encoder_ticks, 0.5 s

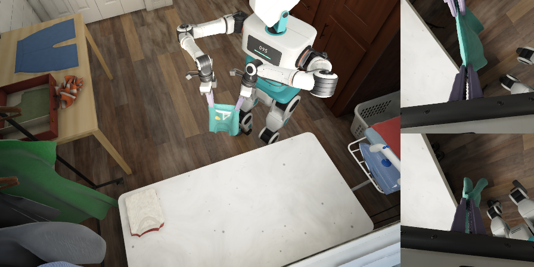R joints 93 30 -80 99 -84 88 -56, 465 -58 1038, 6 21 -98, -81 -56 -17, 7. L joints 124 27 -109 124 -82 67 36, 389 54 1038, 27 -9 -96, -81 -55 -17, 5. Torso joints 389. Base. Camera 1026 539 2115, -31 -41 -86, -71 70 -7
3106,2393,1136,3173,1087,3052,1413,7,3458,2357,808,3455,1115,2813,2463,5,389,0,0,2048

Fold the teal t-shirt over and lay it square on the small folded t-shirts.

3106,2391,1136,3170,1086,3052,1412,7,3456,2358,807,3454,1113,2812,2460,2,389,23,-1,1976
